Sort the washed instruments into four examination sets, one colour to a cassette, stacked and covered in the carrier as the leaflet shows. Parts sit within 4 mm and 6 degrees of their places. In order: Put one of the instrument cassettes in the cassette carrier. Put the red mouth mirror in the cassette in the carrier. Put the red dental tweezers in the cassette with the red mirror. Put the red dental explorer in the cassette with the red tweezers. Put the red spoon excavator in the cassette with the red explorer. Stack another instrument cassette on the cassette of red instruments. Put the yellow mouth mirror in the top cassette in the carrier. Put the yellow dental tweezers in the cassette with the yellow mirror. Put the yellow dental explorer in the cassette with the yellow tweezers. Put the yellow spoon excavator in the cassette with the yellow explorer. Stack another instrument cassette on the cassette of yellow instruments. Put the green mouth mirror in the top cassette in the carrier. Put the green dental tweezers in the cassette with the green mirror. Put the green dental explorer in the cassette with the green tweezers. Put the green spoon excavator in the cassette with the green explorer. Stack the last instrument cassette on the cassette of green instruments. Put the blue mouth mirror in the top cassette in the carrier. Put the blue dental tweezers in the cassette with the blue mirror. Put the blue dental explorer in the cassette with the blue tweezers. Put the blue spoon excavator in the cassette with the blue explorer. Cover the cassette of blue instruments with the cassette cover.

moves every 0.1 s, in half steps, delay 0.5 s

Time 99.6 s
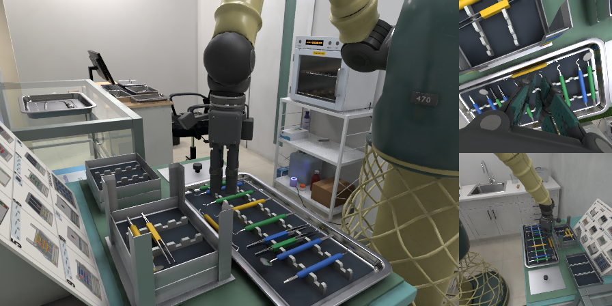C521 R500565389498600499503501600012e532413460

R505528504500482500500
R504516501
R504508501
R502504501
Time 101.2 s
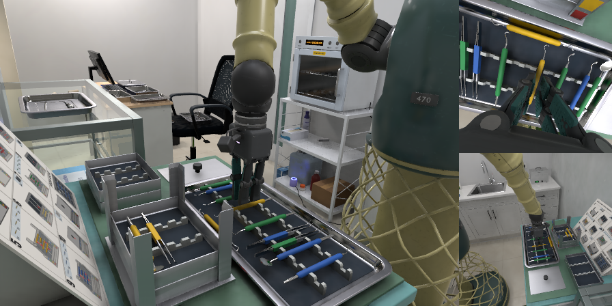C521 R510577399499600499449500586012e525416465

R503502503500500500494
hold
R502502501
hold
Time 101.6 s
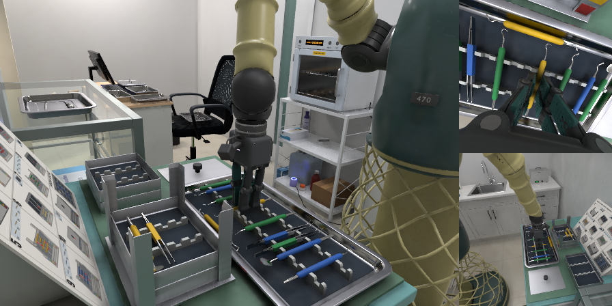C521 R511581399499600500449500586012e525418461

R502500501
R502488501
R502470501500498500504e481508521
R501450503500486500500e478500541
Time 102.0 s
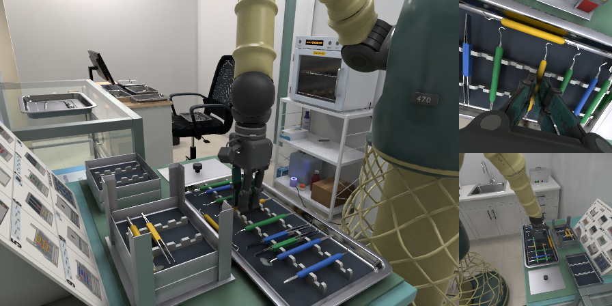C521 R511582400499600500449500586009e525419461

R501436503500472500500e476498555
R499424497500458500500e470502568
R490414491500446500500e464508572
R483418482500440500500e456522564
R475430473500440500500e452536543
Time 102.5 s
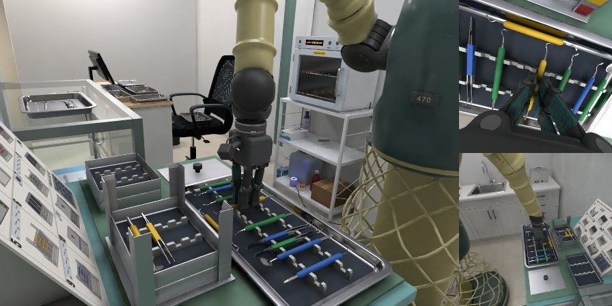C521 R510579399499600500448500586009e525417463

R466446462500440500500e451548522
R458458453502440501500e449556500
R451472444502440501500
R443482435500438500500
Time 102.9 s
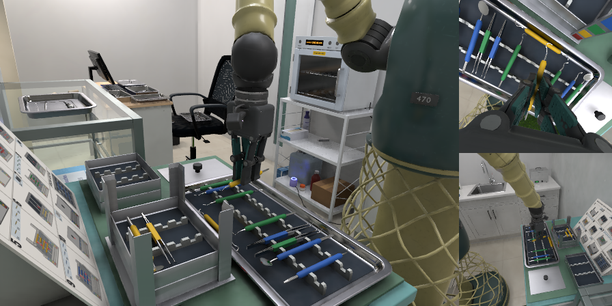C521 R510563399499600499425499566009e523413480

R437494429497438501500
R432500425497440501500e454584441
R432504423499440502500e458588434
R435514429499442502500e465588428
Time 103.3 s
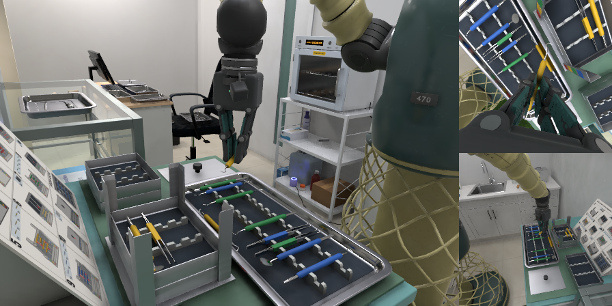C521 R502549391499600500403499526009e515418489

R452546447497458501500e472584430
R473578466497476501500e475582435
R490590484499488502500e480574445
R499582496e485562455
